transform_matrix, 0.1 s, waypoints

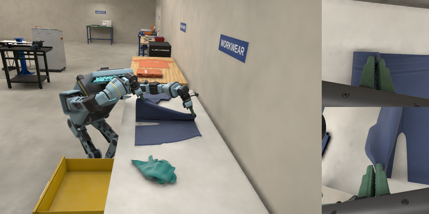R 509 88 1010, 0 55 -83, 85 -45 -29, 4. L 799 365 889, 38 27 -88, 58 -82 0, 6. Base. Camera 1607 -1044 1614, -58 72 -39, 76 64 5
right matrix: 0.534 0.845 0.002 0.509 0.704 -0.446 0.553 0.088 0.468 -0.294 -0.833 1.010; gripper: 0.004
left matrix: 0.722 0.577 0.382 0.799 0.509 -0.817 0.272 0.365 0.469 -0.003 -0.883 0.889; gripper: 0.006
base: 0.000 0.000 0.000

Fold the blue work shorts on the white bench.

right matrix: 0.531 0.848 0.000 0.509 0.707 -0.443 0.551 0.089 0.467 -0.292 -0.834 1.010; gripper: 0.000
left matrix: 0.721 0.577 0.382 0.800 0.508 -0.816 0.274 0.365 0.470 -0.003 -0.883 0.889; gripper: 0.007
base: 0.047 -0.046 -0.002
